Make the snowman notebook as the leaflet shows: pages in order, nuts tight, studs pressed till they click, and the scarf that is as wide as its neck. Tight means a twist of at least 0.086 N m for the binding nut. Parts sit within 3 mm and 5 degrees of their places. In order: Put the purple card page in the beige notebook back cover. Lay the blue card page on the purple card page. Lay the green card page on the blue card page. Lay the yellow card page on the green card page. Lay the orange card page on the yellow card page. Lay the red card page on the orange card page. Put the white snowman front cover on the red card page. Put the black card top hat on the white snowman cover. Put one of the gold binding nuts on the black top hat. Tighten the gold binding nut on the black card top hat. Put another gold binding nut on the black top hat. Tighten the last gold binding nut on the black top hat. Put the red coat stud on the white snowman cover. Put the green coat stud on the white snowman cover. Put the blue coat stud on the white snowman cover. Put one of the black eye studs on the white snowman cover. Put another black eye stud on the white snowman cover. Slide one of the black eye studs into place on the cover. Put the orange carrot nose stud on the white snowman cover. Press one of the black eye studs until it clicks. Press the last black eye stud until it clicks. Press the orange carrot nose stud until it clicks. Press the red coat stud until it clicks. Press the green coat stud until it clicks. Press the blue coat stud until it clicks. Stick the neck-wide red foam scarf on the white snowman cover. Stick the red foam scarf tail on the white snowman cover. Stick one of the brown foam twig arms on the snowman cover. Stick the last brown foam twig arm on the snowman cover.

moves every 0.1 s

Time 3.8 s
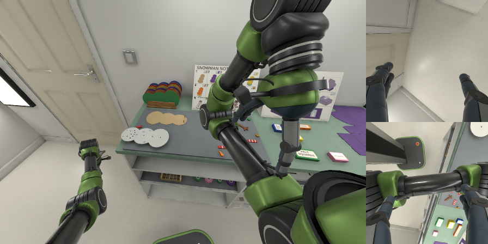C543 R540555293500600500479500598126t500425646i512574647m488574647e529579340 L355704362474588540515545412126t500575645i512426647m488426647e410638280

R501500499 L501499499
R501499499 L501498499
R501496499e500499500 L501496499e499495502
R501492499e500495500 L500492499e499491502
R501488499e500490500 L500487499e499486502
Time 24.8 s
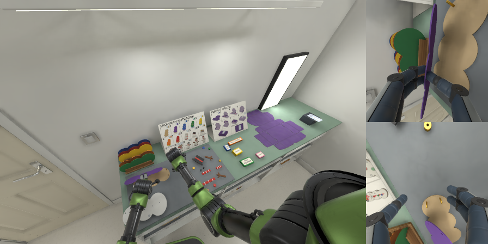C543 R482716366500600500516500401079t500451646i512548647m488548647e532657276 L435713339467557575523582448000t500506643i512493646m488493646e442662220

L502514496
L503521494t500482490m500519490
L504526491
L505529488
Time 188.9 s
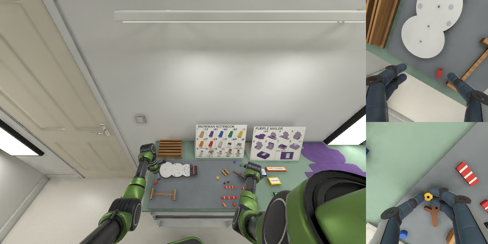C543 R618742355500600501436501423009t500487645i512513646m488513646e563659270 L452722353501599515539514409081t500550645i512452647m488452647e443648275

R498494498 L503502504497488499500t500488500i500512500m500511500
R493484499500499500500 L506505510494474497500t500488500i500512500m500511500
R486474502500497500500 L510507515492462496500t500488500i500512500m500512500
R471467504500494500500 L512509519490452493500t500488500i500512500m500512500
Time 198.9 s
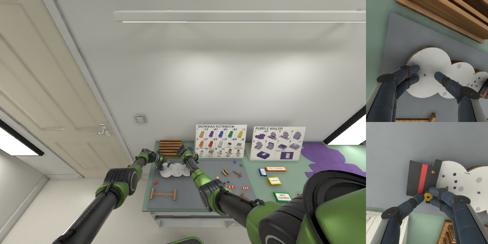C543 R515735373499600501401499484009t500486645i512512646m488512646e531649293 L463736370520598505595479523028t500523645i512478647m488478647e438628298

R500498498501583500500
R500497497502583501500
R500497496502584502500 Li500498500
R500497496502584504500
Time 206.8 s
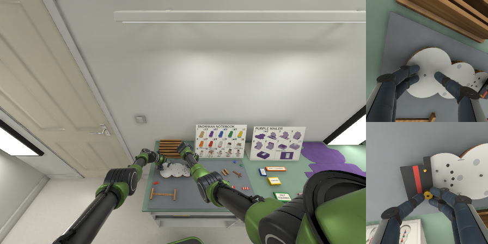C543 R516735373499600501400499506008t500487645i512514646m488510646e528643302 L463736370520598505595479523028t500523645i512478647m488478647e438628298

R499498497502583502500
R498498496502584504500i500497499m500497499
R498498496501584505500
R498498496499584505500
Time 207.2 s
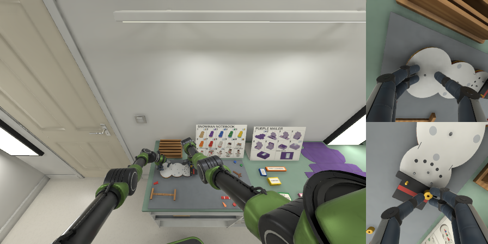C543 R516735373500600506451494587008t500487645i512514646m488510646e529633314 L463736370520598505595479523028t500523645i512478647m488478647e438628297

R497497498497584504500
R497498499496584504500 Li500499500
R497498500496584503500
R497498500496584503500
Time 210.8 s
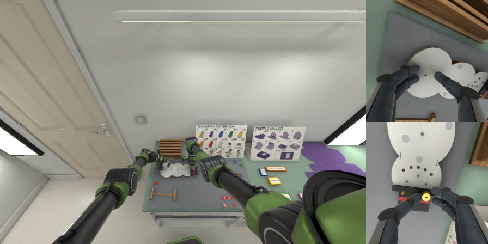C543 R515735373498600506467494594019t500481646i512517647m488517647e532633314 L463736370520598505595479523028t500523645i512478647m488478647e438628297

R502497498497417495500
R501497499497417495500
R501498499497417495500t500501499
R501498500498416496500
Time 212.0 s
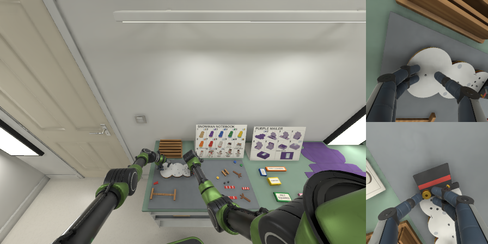C543 R515735373501600498480498402018t500482645i512517647m488517647e539657278 L463736370520598505595479523028t500523645i512478647m488478647e438628298

R500500502503464501500
hold
Rt500499500
Li500496500
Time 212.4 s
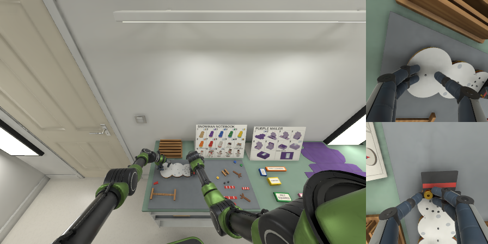C543 R515735374501600500502500400018t500482646i512517647m488517647e541658275 L463736370520598505595479523028t500523645i512478647m488478647e438628298

hold
Lm500495501
R500500499
R501500499
Rt500506500i500495500m500495500 Li500498501
hold
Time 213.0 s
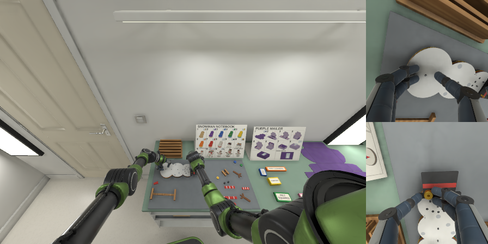C543 R516735374500600501502501400017t500482646i512517647m488517647e541658275 L463736370520598505595479523029t500523645i512477646m488478646e438628297

Rt500506500i500495500m500495500
Rt500506500i500499500m500494500 Li500499501
Rt500503498i500497499m500498499
Rt500506497i500495498m500496498
Rt500508496i500493497m500494497
Rt500507497i500494498m500495498 Li500499501
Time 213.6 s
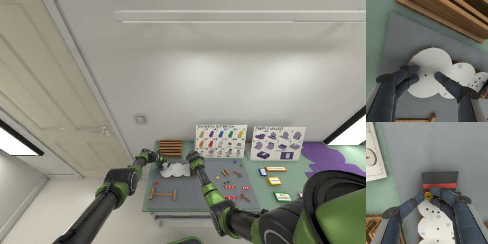C543 R516735373500600501502501400009t500487646i512514647m488513647e541658275 L463736370520598505595479523028t500523645i512477646m488478646e438628297

R500499499500509500500m500495498 Lm500496502
R500499499500527500500
R501500499500545500500 Li500499501
R501500499500560500500t500507497i500494498m500494498
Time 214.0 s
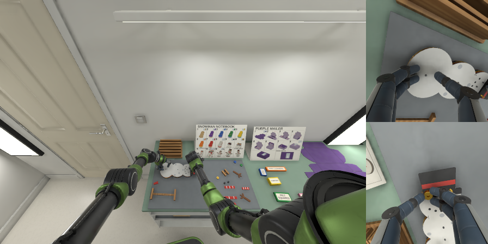C543 R516735373500600500482500402009t500487645i512513647m488513647e540658276 L463736370520598505595479523028t500523645i512478647m488478647e438628297

R501499499501571499500t500508497
R501499499501578499500t500509497i500494498m500493498
R501499499501582498500
R501499499501584498500m500494498
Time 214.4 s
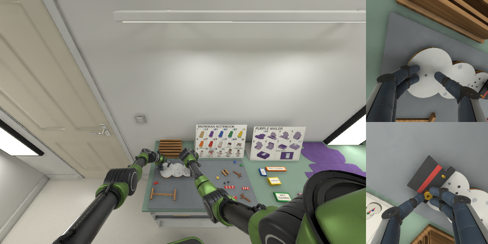C543 R516735373499600500418499443008t500487645i512513646m488512646e534653287 L463736370520598505595479523028t500523645i512478647m488478647e438628298

R500499499501584498500
R500498499501584499500
R500498498502583501500
R500498497502583502500
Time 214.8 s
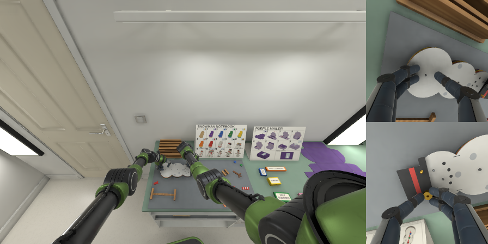C543 R516735373499600503404499528008t500486646i512513646m488511646e528641304 L463736370520598505595479523028t500523645i512478647m488478647e438628298

R500498496502583503500
R499498496501584504500
R499498496500584505500 Lm500496501
R498498497498584504500
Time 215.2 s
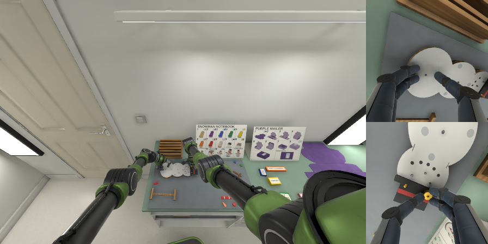C543 R516735373500600507461494592008t500487646i512513646m488511646e530633315 L463736370520598505595479523028t500523645i512478647m488478647e438628298

R498498498496584504500
R498498499496584503500
R498499500496584503500
R498499500497584503500
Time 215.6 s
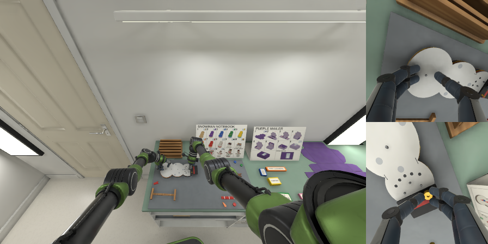C543 R516735373502600503548496588008t500487646i512513646m488511646e537637311 L463736370520598505595479523028t500523645i512478647m488478647e438628297

R498499500498584503500 Lm500495501
R498499499500584502500
R499498499501584502500
R499499499501584502500
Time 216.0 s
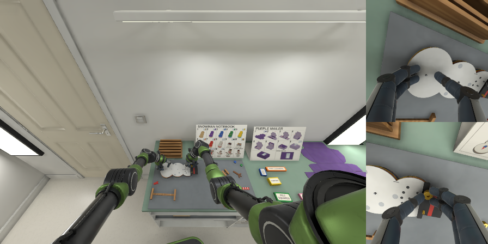C543 R515735373503600500598497518008t500487646i512513646m488511646e543650295 L463736370520598505595479523028t500523645i512479647m488478646e438628297

R500499499502583502500
R499499500502579502500
R500499500503573501500
R499498501503563501500t500506498i500496499m500497499
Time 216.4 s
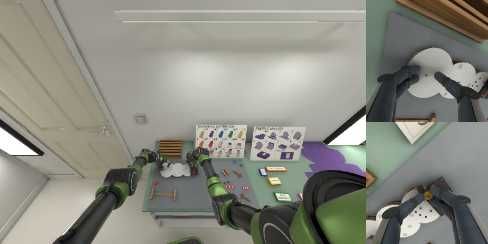C543 R516735373502600498578497437008t500487646i512513646m488511646e544657281 L463736370520598505595479523027t500523645i512479646m488478646e438628297

R499498501503543501500t500501500i500499500m500499500 Li500497501
R499498501503524501500t500499500i500501500m500501500 Lm500495502
R499499501t500497500i500502500m500502500
Rt500496500i500503500m500503500 Li500497501
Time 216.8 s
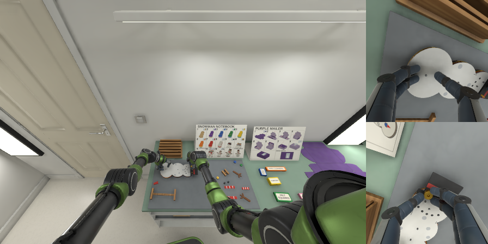C543 R515735373500600500550500413012t500485646i512515647m488514647e543658276 L463736370520598505595479523028t500523645i512479647m488478646e438628297

Rt500496500i500503500m500503500
Ri500503499m500502499
Rm500502499
Li500497501
hold
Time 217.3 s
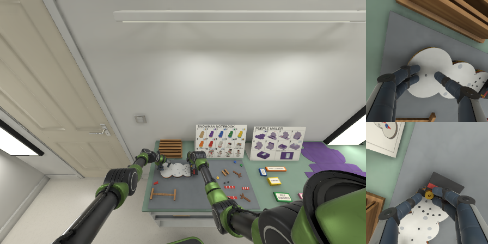C543 R515735374500600500549500413019t500482646i512519646m488517646e543658276 L463736370520598505595479523028t500523645i512478647m488478647e438628297

R500499499500494500500i500499500 Li500496500
R500498498500477500500
R499497498499459500500 Lm500496502
R499496498500442500500 Li500497501
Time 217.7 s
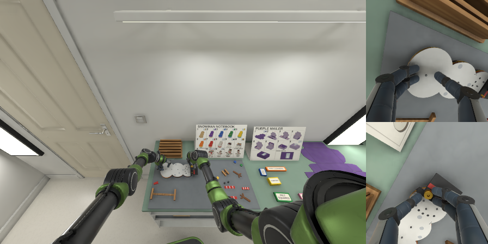C543 R515735373501600500569499428019t500482646i512518646m488517646e544658277 L463736370520598505595479523028t500523645i512477646m488478647e438628297

R499497499500430500500 Li500498501
R499498499500422501500
R499498500500418502500
R499498499499417502500 Li500499501
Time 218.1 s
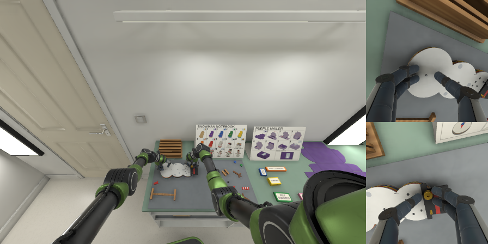C543 R515735373502600501600498501019t500482646i512518646m488517646e544653289 L463736370520598505595479523028t500523645i512477646m488478647e438628298

R499498498498417502500
R499498497499417501500 Lm500495501
R500497497500417500500 Li500499501
R500497496502416499500
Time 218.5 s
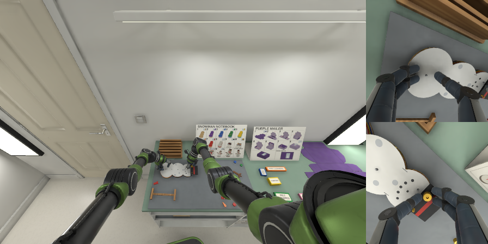C543 R515735373500600503563497578019t500482646i512518646m488517646e540642306 L463736370520598505595479523028t500523645i512477646m488478647e438628297

R501497495502416498500 Li500499501
R502497495502416497500 Li500499501
R502497496501417496500 Li500499501
R502497497500417495500
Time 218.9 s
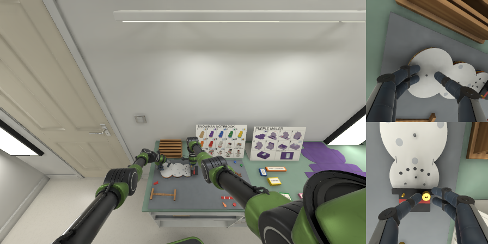C543 R516735373498600506479493597019t500481646i512518646m488517646e533634314 L463736370520598505595479523027t500523645i512478646m488478646e438628297

R502498498498416495500
R502498498497416494500
R502498499496416495500t500500499
R502498500497417495500
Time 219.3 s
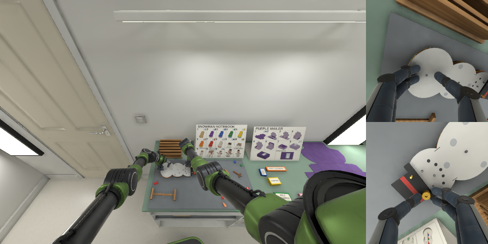C543 R516734373498600502410497544019t500481646i512518646m488517646e528638308 L463736370520598505595479523027t500523645i512479647m488478646e438628297

R502498500498417496500 Li500497501
R502499500500417497500
R501499499501416498500
R501499499501416499500 Lm500494502
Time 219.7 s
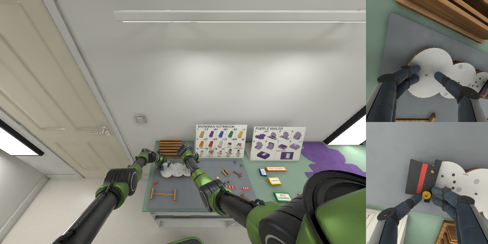C543 R516735373499600499409499459019t500481645i512518646m488517646e531649293 L463736370520598505595479523027t500523645i512479647m488478646e438628297

R500498500501416499500 Li500496501
R500499500502420500500
R500500501502425500500
R500501501503434501500 Lm500495502
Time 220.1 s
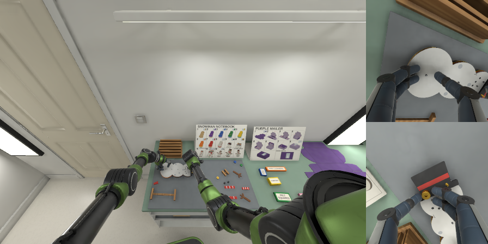C543 R516735373501600497471498404019t500481645i512518646m488517646e538657279 L463736370520598505595479523028t500523645i512478647m488478647e438628297

R500500502503453501500
R500500502503473501500
hold
hold
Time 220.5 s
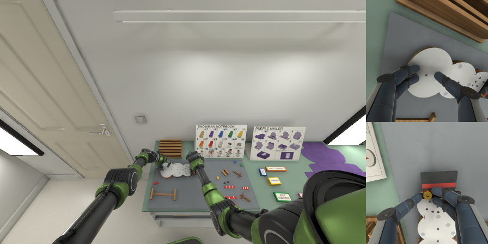C543 R516735373501600500502500400019t500481645i512518646m488517646e541658275 L463736370520598505595479523028t500523645i512478647m488478647e438628297

hold
hold
R501499500
Rt500503500i500497500m500497500
Rt500504500i500496500m500496500 Lm500496502
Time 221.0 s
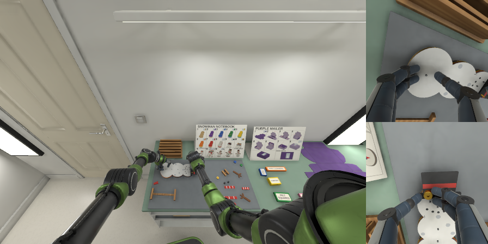C543 R516735374501600500503500400017t500482645i512516646m488516646e541658275 L463736370520598505595479523028t500523645i512478647m488478647e438628297

R501500500
Rt500504500i500496500m500496500
Rt500504500i500496500m500496500 Lm500496501
R500499500i500501500m500501500
Rt500501499i500499499m500499499
Rt500504498i500496498m500496498
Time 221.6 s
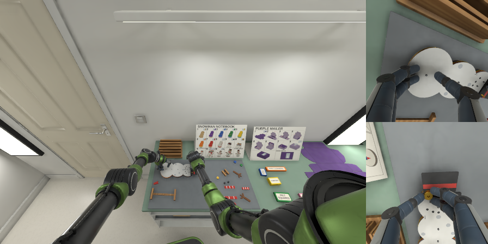C543 R516735374501600500503500400011t500486645i512515646m488514646e541658276 L463736370520598505595479523028t500523645i512478647m488478647e438628298

Rt500506497i500492497m500492497
Ri500493498
R500499499500503500500t500506498
R500499499500518500500m500494498
R501500499500536500500
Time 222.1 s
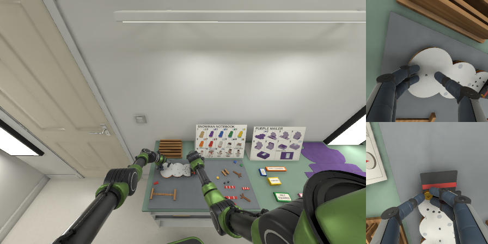C543 R516735374500600500494500400008t500487645i512512646m488513646e541658276 L463736370520598505595479523028t500523645i512478647m488478647e438628298

R501500499500553500500 Li500498500
R501500499501567500500
R501500499501576499500
R501500500501581499500
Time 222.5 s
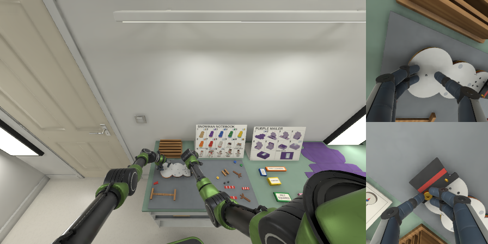C543 R516735373499600499432499427008t500487645i512512646m488512646e537655282 L463736370520598505595479523028t500523645i512477646m488478646e438628297

R501499500501583498500 Li500499501
R500499499501583498500
R500499499500583498500
R500499498501583500500
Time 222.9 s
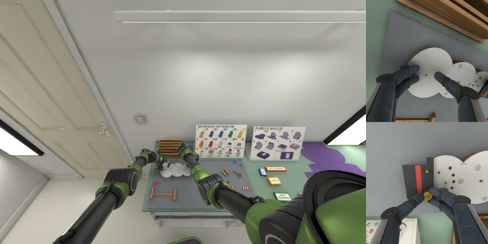C543 R516735374499600502400499507009t500486645i512512646m488512646e529646298 L463736370520598505595479523028t500523645i512477647m488478647e438628298

R500499497502584501500
R500499496502584503500
R500499495502584504500
R500498495500584504500 Li500499501
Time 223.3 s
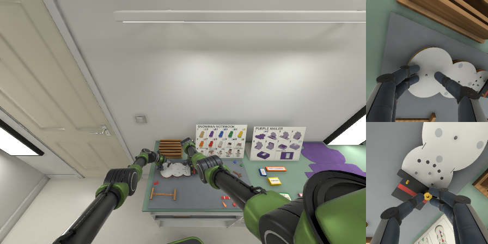C543 R516736374499600506442494582009t500486645i512512646m488512646e528633314 L463736370520598505595479523028t500523645i512478647m488478646e438628297

R500498495499584504500e520487518
R499498496497584504500e524502505 Li500499501e500499501
R499499497496584504500 Lm500497502
R499499498495584503500 Li500499501
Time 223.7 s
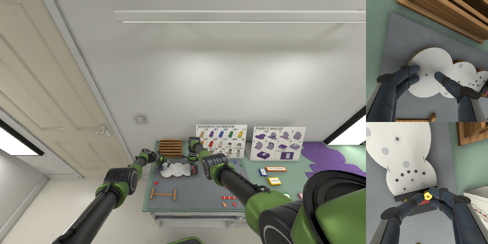C543 R516735373502600505528495596008t500486645i512512646m488512646e534632316 L463736370520598505595479523028t500523645i512478647m488478647e438628298

R499499498496584503500
R499499498497583503500
R499499498499583503500 Lm500496501
R499499499501584503500
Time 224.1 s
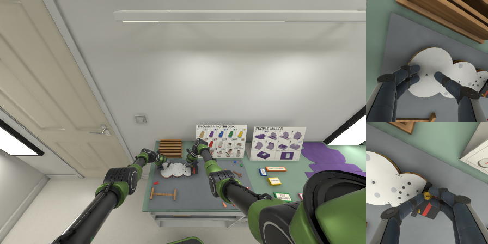C543 R516735373503600500592497539008t500486645i512512646m488511646e542645303 L463736370520598505595479523027t500523645i512478647m488478647e438628298

R499499499501584502500
R500499499502584502500
R500499499502582502500
R500499500502577501500
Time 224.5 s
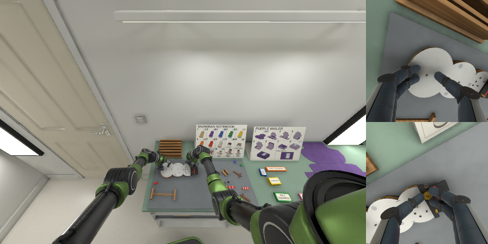C543 R516735373502600498589497454008t500486645i512512646m488511646e544655285 L463736370520598505595479523027t500523645i512479647m488478647e438628298

R500499500503571501500t500507497i500497499m500497499 Li500498500m500495501
R499499501503553501500t500503499i500499500m500499500
R499499501504533501500t500499500i500501500m500501500 Li500497500
Rt500498500i500502500m500501500
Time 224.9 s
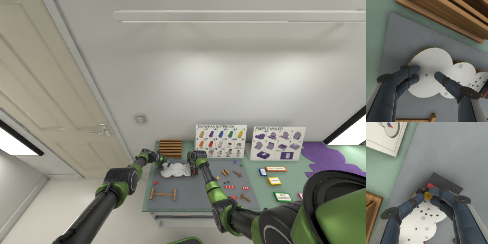C543 R516735374501600499551499414010t500486645i512513646m488513646e543658277 L463736370520598505595479523028t500523645i512478646m488478646e438628298

Rt500496500i500502499m500502499
Li500498501
R499499500500500500500t500498500i500501500
R499498499500486500500
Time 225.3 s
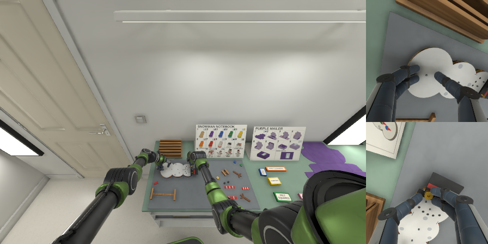C543 R516735374501600500549500413016t500483645i512515646m488515646e543658276 L463736370520598505595479523028t500523645i512478646m488478646e438628298

R500497498499468500500
R500496498499450500500
R499497499500435500500
R498498499500425501500i500501500m500501501
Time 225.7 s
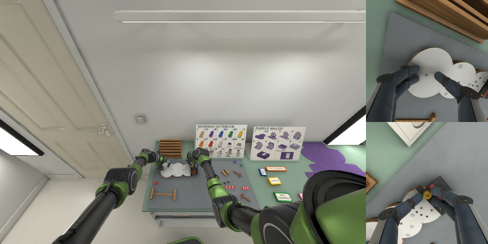C543 R516735373502600500586498449016t500483645i512515646m488515645e544657280 L463736370520598505595479523028t500523645i512478647m488478646e438628298

R498498499500420502500m500502501
R499497499499418502500t500499501i500502501
R499497498499417502500
R499497498499416501500
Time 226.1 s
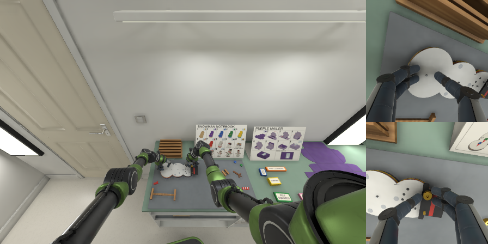C543 R516735373502600502594498533018t500482646i512517647m488517646e543650295 L463736370520598505595479523028t500523645i512478647m488478646e438628298

R500498497500416501500 Lm500496502
R500498496501416500500
R501497495501417499500
R501497495502417497500
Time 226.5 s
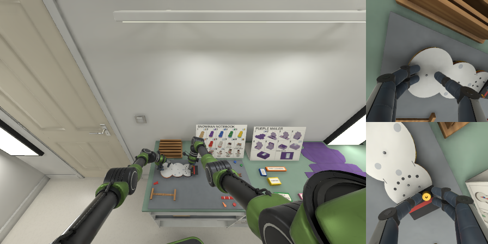C543 R516735373499600505534496594019t500481646i512517647m488517646e538638311 L463736370520598505595479523028t500523645i512478647m488478647e438628298

R502497496502417496500
R502497496501416495500
R502497497499416495500
R502497498497416495500
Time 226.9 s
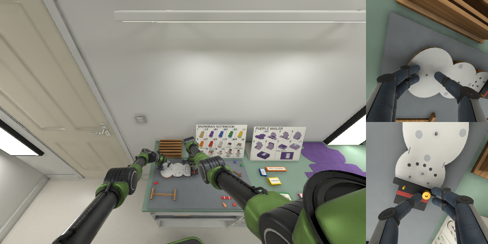C543 R516734373497600506448494585019t500481646i512517647m488517646e531634313 L463736370520598505595479523028t500523645i512478647m488478647e438628298

R502498499496417495500
R502499500496417495500
R502499500498417496500
R501499500500416497500
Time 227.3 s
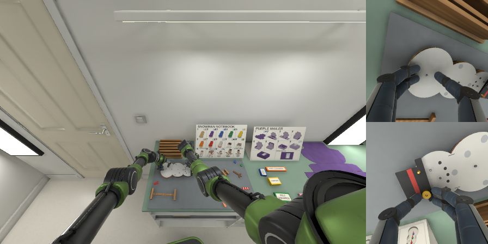C543 R516735373498600500401498514019t500481646i512517647m488517646e529641304 L463736370520598505595479523027t500523645i512478647m488478647e438628298

R501498499501416498500
R501498500501416498500 Li500497501
R501498500502416498500 Lm500495501
R501499500502417499500
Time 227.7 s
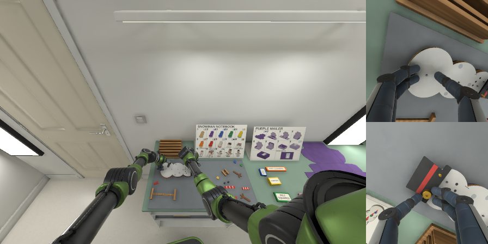C543 R516735373500600498427498431019t500481646i512517647m488517646e534653287 L463736370520598505595479523028t500523645i512478647m488478647e438628298

R500500500502422500500
R500501501503428500500
R500501502503443501500
R500501502504464501500
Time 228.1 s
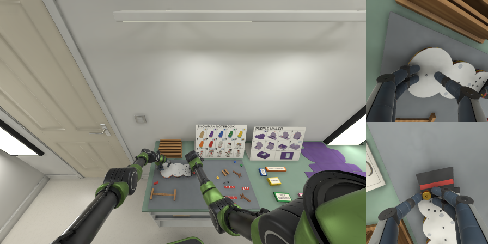C543 R516735373501600498492498400019t500481646i512517647m488517646e540657277 L463736370520598505595479523028t500523645i512478647m488478647e438628298

R500499502503482501500
hold
hold
hold
